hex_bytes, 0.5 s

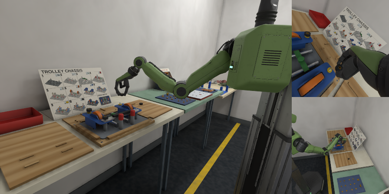R -133 242 951, 1 100 0, -97 1 25, 19, tips 15 30 124, 24 64 125, 6 63 125, -10 42 56. Base. Camera 383, 2 26 97, 100 -6 0

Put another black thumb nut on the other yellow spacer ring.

8A683997C7F6800787F5C800800800800800800800800800800800800800800800
